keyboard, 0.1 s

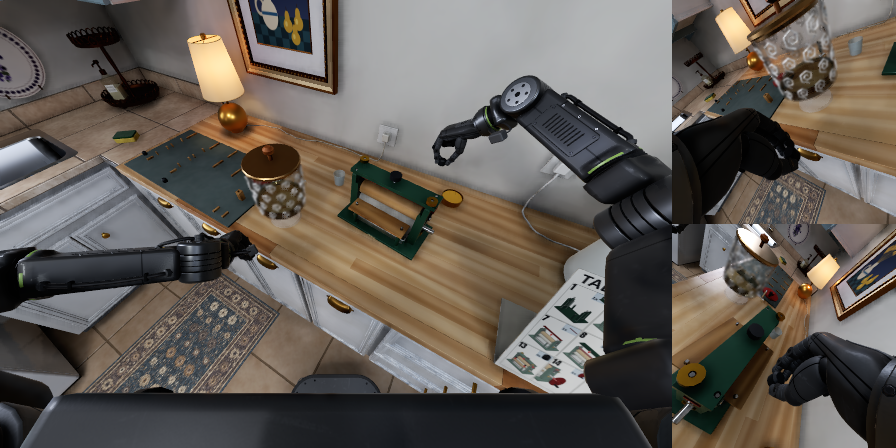R 290 374 513, 0 100 0, -78 0 63, 11, tips 13 25 105, 21 49 106, 5 48 105, -9 36 47, -18 35 43. L -234 520 305, 18 98 10, 36 3 -93, 11, tips 12 -27 105, 20 -52 106, 6 -49 105, -9 -36 47, -18 -35 43. Base. Head 0 52. Camera 660, 0 79 61, 100 0 0

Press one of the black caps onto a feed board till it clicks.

R> f5 x11 L> x11
